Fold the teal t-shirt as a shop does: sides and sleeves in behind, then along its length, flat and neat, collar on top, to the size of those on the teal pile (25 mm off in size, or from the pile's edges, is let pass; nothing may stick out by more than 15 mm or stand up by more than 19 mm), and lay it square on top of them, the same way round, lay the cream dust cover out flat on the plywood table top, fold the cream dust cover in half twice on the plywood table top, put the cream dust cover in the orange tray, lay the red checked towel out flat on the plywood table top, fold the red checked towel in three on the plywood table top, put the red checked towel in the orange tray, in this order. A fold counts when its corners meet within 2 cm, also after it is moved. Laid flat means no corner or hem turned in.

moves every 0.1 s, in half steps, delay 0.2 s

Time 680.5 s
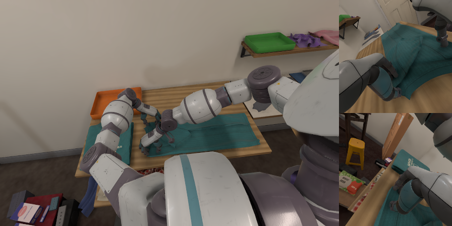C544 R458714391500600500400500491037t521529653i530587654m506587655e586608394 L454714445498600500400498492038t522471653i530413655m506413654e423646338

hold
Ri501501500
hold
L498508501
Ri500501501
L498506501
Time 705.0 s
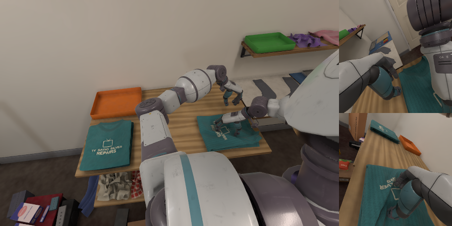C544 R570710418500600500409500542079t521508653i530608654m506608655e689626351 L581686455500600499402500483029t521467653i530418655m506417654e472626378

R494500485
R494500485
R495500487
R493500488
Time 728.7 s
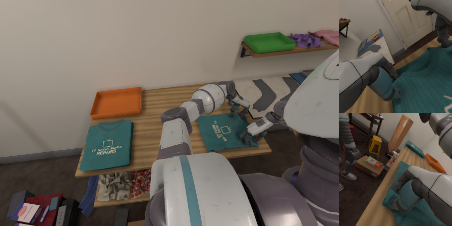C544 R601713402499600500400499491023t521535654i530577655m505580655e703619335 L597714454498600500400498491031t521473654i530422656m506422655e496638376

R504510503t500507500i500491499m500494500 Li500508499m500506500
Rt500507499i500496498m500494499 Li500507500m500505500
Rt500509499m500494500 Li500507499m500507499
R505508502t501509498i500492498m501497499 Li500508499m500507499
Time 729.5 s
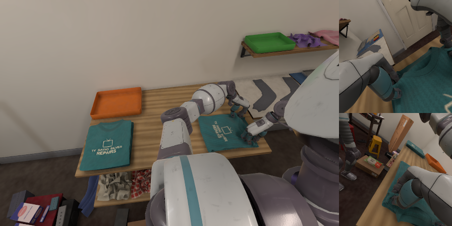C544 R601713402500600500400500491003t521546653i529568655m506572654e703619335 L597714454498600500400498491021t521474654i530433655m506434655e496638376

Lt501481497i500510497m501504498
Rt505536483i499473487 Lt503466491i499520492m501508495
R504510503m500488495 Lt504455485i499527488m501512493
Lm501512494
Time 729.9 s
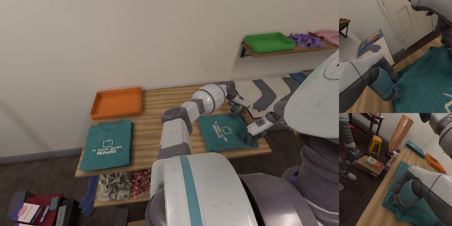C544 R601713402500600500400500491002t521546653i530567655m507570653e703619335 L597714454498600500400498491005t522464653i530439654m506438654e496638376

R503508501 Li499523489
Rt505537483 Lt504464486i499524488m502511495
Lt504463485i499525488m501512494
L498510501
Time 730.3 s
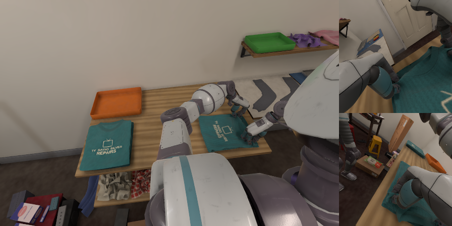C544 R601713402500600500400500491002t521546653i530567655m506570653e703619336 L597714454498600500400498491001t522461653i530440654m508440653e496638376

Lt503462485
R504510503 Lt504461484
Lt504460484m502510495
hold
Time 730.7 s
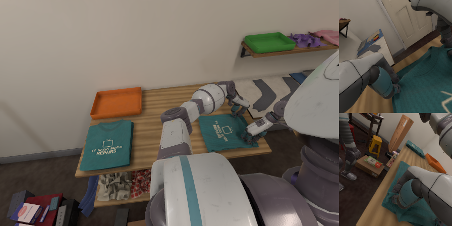C544 R601713402500600500400500491002t521546653i530567655m506570653e703619336 L597714454498600500400498491000t522462653i530442654m505443653e496638376

hold
R503508501
hold
hold
hold
R504510503
hold
hold
R503508501
hold
hold
hold
L498508501
R504510503
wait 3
L499510503
hold
hold
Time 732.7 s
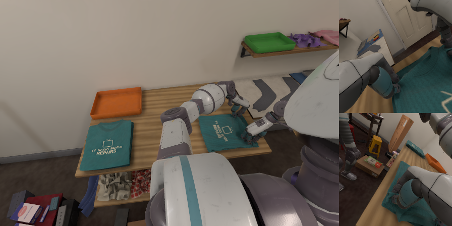C544 R601713402500600500400500491002t521546653i530567655m506570653e703619336 L597714454498600500400498491000t522462653i530441654m505443653e496638376

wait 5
R503506501 L498506501
R503504501 L498504501
R503498501 L497500502
R503494501i499472487 L497494502
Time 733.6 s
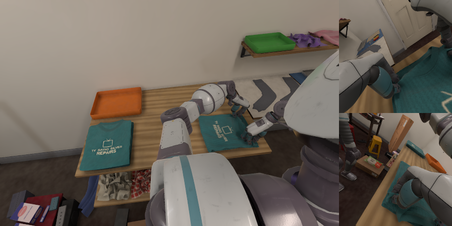C544 R601713402500600500400500491002t521546653i530567655m506570654e703619335 L597714454498600500400498491000t522462653i530441654m505443653e496638376

R501488502 L497488502
R500484500 L498486501
R497482499 L500484500499502498500
R499482498 L499484498
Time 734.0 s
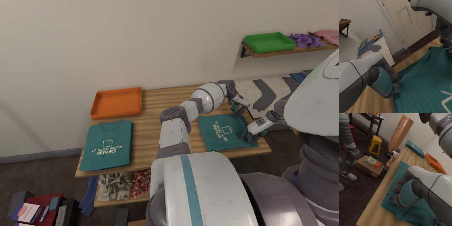C544 R601711402500600500400500492002t521546653i529567655m506569653e704618335 L597711454498600500400498491000t522461653i530441654m505443653e495637376

R498482501 L497482499
R500484500 L498482501
R497486499 L498486501
R497488499 L499488498
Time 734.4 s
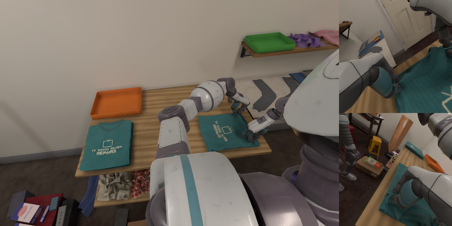C544 R601707402500600500400500491002t521546653i529567655m506569653e704617335 L596707454499600500400499492000t522461653i530441654m505443653e493636376

R497490499 L499490498
R500492500 L500492500
hold
hold
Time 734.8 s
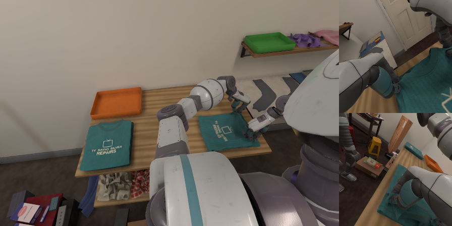C544 R601704402500600500400500492002t521546653i529567655m506569653e705616335 L596705454498600500400498492000t522461653i530441654m505443653e492635377

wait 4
L500502500
hold
hold
hold
L499502498
hold
hold
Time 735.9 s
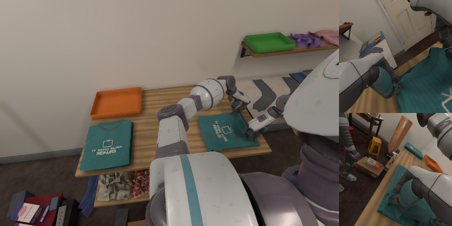C544 R601704402500600500400500491002t521546653i529567655m506569653e705616335 L596705454499600500400499492000t522461653i530441654m505443653e492635377

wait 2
R499502498 L501502502
R499506498 L501506502
R502510499 L502510499
R503514501 L502512499
R501516502 L503514501
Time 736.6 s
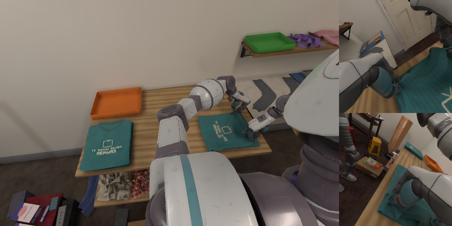C544 R601705402500600500400500491002t521546653i529567655m506569653e705616335 L596706454499600500400499492000t522461653i530441654m505443653e493636377

R500516500 L504518500
R502518499 L504520500
R502518499502500499500 L504518500
R502516499 L503514501
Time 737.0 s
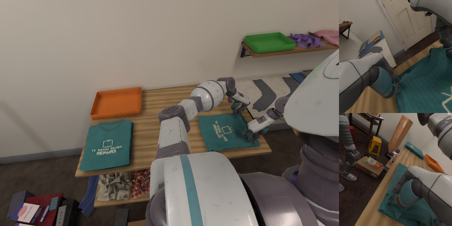C544 R601708402500600500400500491002t521546653i529567655m506569653e704618335 L597709454499600500400499492000t522461653i530441654m505443653e495637376

R502514499 L503514498
R503512501 L502512499
R501508502
R500504500 L499504503500498500500
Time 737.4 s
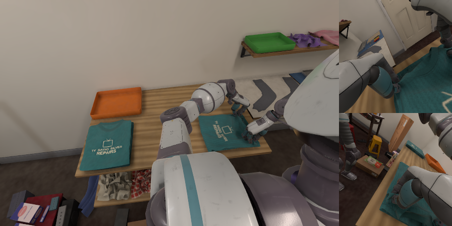C544 R601711402500600501400500491002t521546653i529567655m506569653e704619335 L597712454499600500400499492000t522461653i530441654m505443653e496639375

hold
hold
hold
L500502500
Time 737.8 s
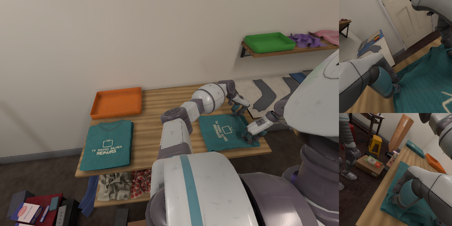C544 R601712402500600501400500491002t521546653i529567655m506569653e704619335 L597713454499600500400498491000t522461653i530441654m505443653e496639375

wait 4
R501504502
L500504500
R500502500
hold
R500502500
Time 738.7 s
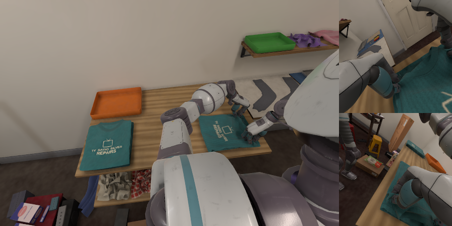C544 R601712402500600501400500491002t521546653i529567655m506569653e703619335 L597713454498600500400498491000t522461653i530441654m505443653e496639375

L501502502
hold
hold
hold
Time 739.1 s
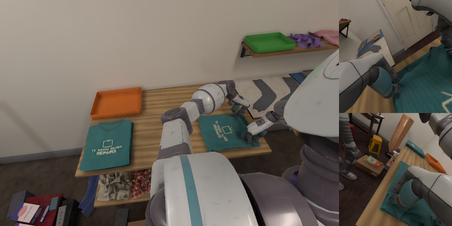C544 R601712402500600501400500491002t521546653i529567655m506569653e703619335 L598713454498600500400498491000t522461653i530441654m505443653e497639375

hold
Rt505533485i499477489m500492496 Lt503465487i499518491m502505496
Rt502512495i500496497m500505500 Lt501484495i500496500m500489500
Rt501486500i499520501m500517501 Lt499508500i500476502m500476502
Rt500477500i498524500m500521501 Lt499517500i501471501m501473502
Rt500473501i499525499m500521501 Lt499523501i500474499m502478500
R500502500t500484500i499520497m500516500 L500500500t500519500i500484498m501485499
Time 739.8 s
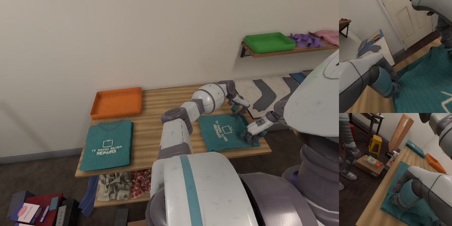C544 R601712402500600501400501491015t522542652i530576655m506579654e703619335 L597713454498600500400498491014t522461652i530427655m505426654e497639375

Rt500495500i499514498m500511500 Lt500512500i500493500
Rt500501500 Lt500507500i500498501
Ri500503500 Lt500503500
Ri501500500m500501500 Lt500501500i500501500
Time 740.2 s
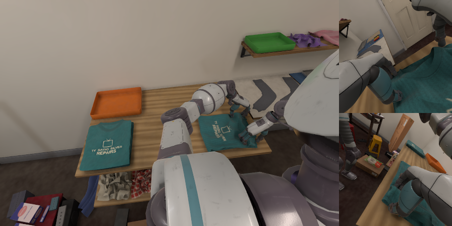C544 R601713402500600501400500491057t521521653i529600653m506598654e704619335 L598713454499600500400498491057t521483653i530406654m506407654e496639375

Ri501498501m500499500 Lt500492500i500504499m500501500
Ri501496501m500498500 Lt501481498i500510498m500504499
Ri500495502m500497501 Lt502472496i500515497m500507499
Ri500495501m500497501 Lt502474495i500515497m500508498
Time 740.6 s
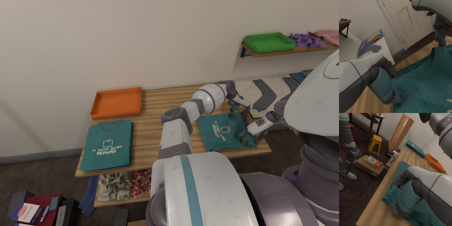C544 R601713402500600501400500491056t521522653i530599654m506598654e703619335 L598713454499600500400498491048t521477653i530411654m506407654e496639375

Ri500495501m500497501 Lt501488498i500508499m500506500
Ri500496500m500497500 Lt499500501i500501501
Ri500497500 Lt499506503m500502501
Ri500498500m500498500 Lt499506502i500498501m500502500
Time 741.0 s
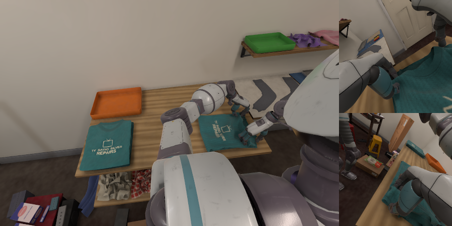C544 R601713402500600501400500491051t521522653i530594655m506594655e703619335 L597713454499600500400499491017t523456650i530423652m506415653e496639375

Lt499505502i500499501m500502501
Lm500502501
Lt500503501i500499501
hold
Rm499500500 Lm500501500
hold
Lt500502501
Ri500500499m500501500
hold
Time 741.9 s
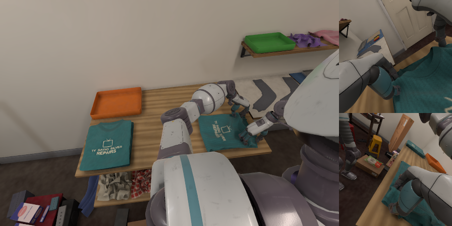C544 R601713402500600501400500491049t521523653i530593654m505593654e703619335 L598713454499600500400499491025t522465653i530421654m506419654e496639375

hold
Ri500501500 Li500501500m500501500
hold
Rm501501500
hold
Ri500500501
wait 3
R500494500 L500494500
R503488501498500501500 L501488502
R505486502 L504488503
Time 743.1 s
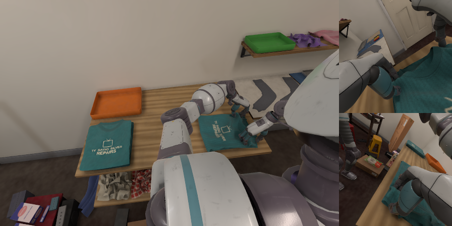C544 R601712402500600501400500491050t521523653i530593655m506594654e704619335 L598713454499600500400498491024t522465653i530421654m506420654e496639375

R508492502 L507492501
R513496502 L513496499t500501500i500497500m500498500
R515498503m500499500 L516498500501502502500t500504500i500493500m500495500
R517500502 L517502502t500508500i500490500m500492500
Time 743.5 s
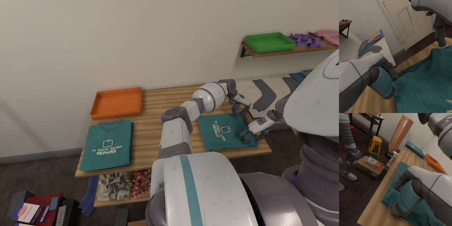C544 R603710402500600500400500491050t521523653i530593655m506594654e704618334 L599711454499600500400499491025t522465653i530421654m506419654e497638376

R516502500 L517502502t500510500i500489500m500490500
R517502502 L517500502t500508500i500492500m500492500
R517500502 L516500500
R517500502 L516500500e514492504
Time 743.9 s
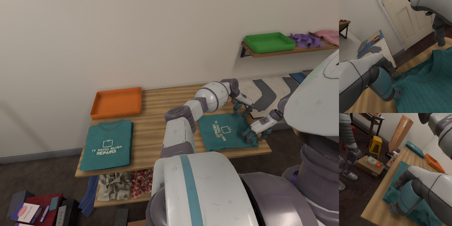C544 R606710403500600500400500491050t521523653i530593655m506593654e705617333 L602711455498600500400498492046t522475653i530409654m506409654e501637376

R517502502 L516502500e513488507
R517502502 L517500502e514484508
R519502501m499500500 L517502502e515486506
R519500501 L517500502e515486506
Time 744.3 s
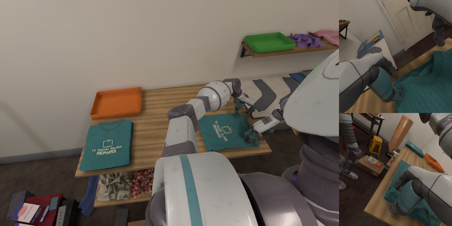C544 R610710403500600500400500491050t521523653i530593655m506593654e706617331 L606711455498600500400498492050t521477653i530407654m506407654e504635377

R516500500 L516500500e515486506
R516502500 L516502500e516486505
R517502502 L515500503e516488505
R517500502 L517500502e517492502
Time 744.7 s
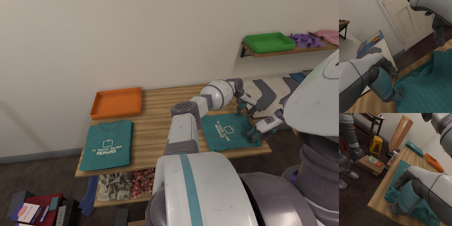C544 R613710403500600500400500491050t521523653i530593655m505593654e707616330 L609711455498600500400498492050t521477653i530407654m506407654e507632378

R517500502 L516502500
R517500502m501500500 L516500500
R517502502 L517500502
R517502502 L517502502
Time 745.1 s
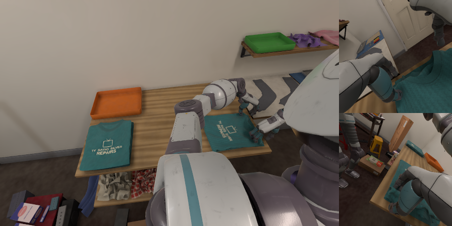C544 R617711403500600500400500491050t521523653i530593655m505593654e708615328 L612711455498600500400498492050t521477653i530407654m506407654e511631378

R517500502 L514502501
L512500500t500500499
Rm500499500
R500500500
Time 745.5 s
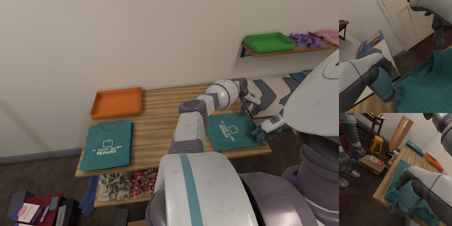C544 R620711404500600500400500492050t521523653i530593655m506594654e709614327 L615711456498600500400498492050t521477653i530407654m506407654e515631378

hold
R501498502
R503490501 L500490500
R504478500m499500500 L498478501500498500500t500499500
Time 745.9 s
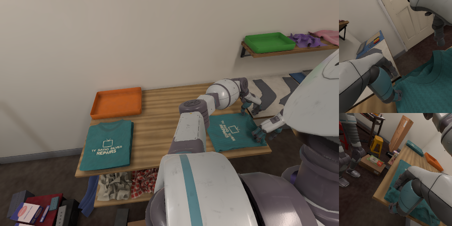C544 R620711404500600500400500491050t521523653i530593655m506593655e709614327 L615711456498600500400498492050t521478653i530407654m506407654e515631378

R504464500 L497462502499498498500t500499501
R503456501499500498500 L496456500t500500501
R497454499 L488452500
R493454499e504478500 L477450499e457476513
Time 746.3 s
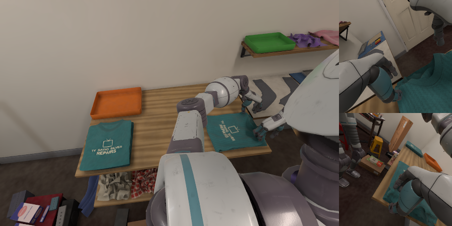C544 R621704404500600500400500492050t521523653i530593655m505593655e710612326 L615705456498600500400498491050t521477653i530407654m506407654e511629379

R487456498 L462454501499500498500e441478513
R479456500 L447456500e431482509
R471464498 L432464497499500498500e421490503
R467468498 L423466497e415490500
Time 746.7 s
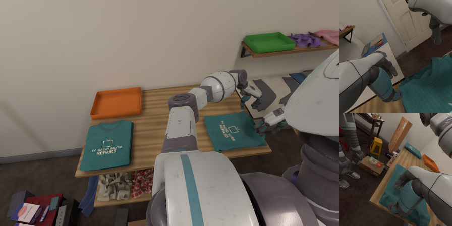C544 R618695403501600500400501491050t521523653i530593655m505593655e711608326 L608695456499600500400499491050t521478653i530407654m506407654e500625382

R464478497 L418478498499500498500e417494496
R466488496 L423488497
R469492499 L437490499
R477496497 L453496499
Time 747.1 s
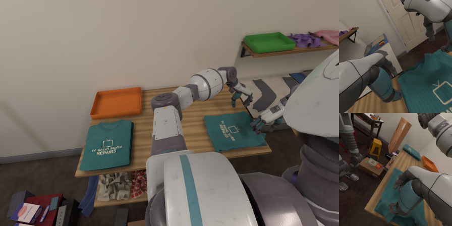C544 R611690403501600500400501491050t521523653i530593655m505593655e710608329 L592690455500600500400500491050t521478653i530407654m506407654e483623381

R488500500 L476500498
hold
hold
L501502502
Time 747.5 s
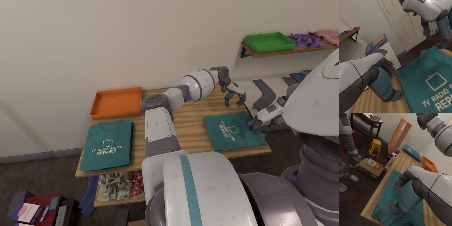C544 R608689403501600500400501491050t521523653i530593655m505593655e709609330 L586689455500600500400500491050t521478653i530407654m506407654e478624380

L500502500t500501500i500498500m500498500
R503500505 L495500496500496500500t500505500i500494500m500494500
R506500515 L492500491500490500500t500508500i500491500m500491500
R510500526 L489500485500482500500t500511500i500490500m500490500
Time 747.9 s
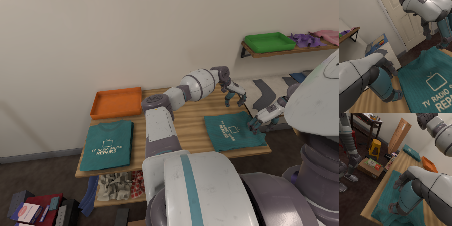C544 R608689403500600500400500491050t521523653i530593655m505593655e709609330 L586689455500600500400500490054t521479653i530405654m506405654e477624380

R512500534 L487502482500476500500t500512500i500489500m500489500
R515502542 L483502478500470500500t500512500i500489500m500489500e447490491
R517502546 L481504474499466498500t500511500i500489500m500489500e444486490
R517502548 L480502472499464498500t500511500i500489500m500489500e447488488
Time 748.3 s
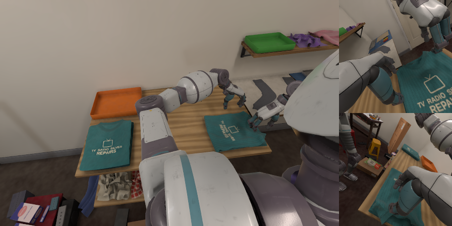C544 R611690410500600499400500491050t521523653i530593655m505593655e707610333 L583690451500600500403500474081t521492654i530391654m506391654e469623378

R517502548 L482504471500464500500t500511500i500489500m500489500
R515504547 L484504472500464500500t500511499i500489500m500489500
R517506546 L484508472499464498500t500509499i500492500m500491500
R515506547 L485506474499466498500
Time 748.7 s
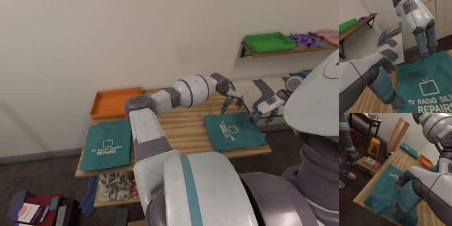C544 R614690419500600499400500491050t521523653i530593655m505593655e704612337 L579691446500600500413500450110t521507653i530376655m506377655e459621376

R512506546e484502525 L484508475498466501500i500499500
R511504544 L486508476498464501500e481512487
R510504542 L486510476500464500500
R509506541502500499500 L488508475500464500500
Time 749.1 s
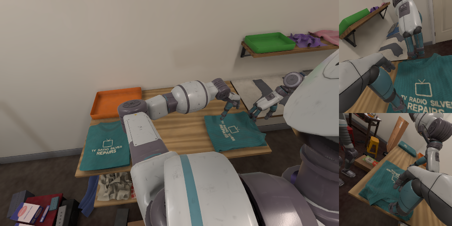C544 R617691428500600499400500491050t521523653i530593655m505593655e701613343 L576692441500600499428500430119t521512652i530373654m506372655e454624373

R508508539 L488510475500464500500
R506508540 L489510476501464502500
R506508540 L490510478501464502500e502522492
R502510540 L491510475498464501500
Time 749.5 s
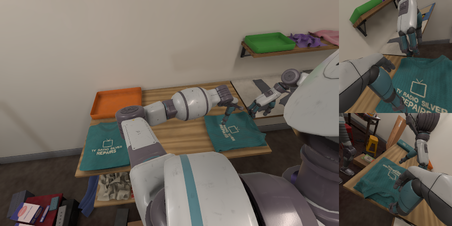C544 R619692437500600500400500491050t521523653i530593655m505593655e697615347 L574694436501600500448500414119t521512652i530372654m506372655e452630369

R503510542 L489510476498466501500
R502510545 L491514475500466500500
R504512544 L492518473501464502500
R501516543 L493520474499464503500
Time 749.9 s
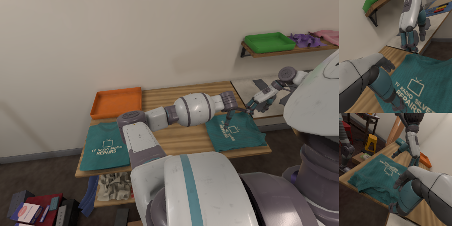C544 R619695445500600500400500491050t521523653i530593655m505593655e691618353 L571696431501600500471500404119t521512652i530372654m506372655e453635367

R501520538e472506527 L494520478499464503500e522526494
R501522531 L495526482501466502500e525526495
R501524522 L497530486501468502500e527530494
R501526511 L498538492498476501500e524530493
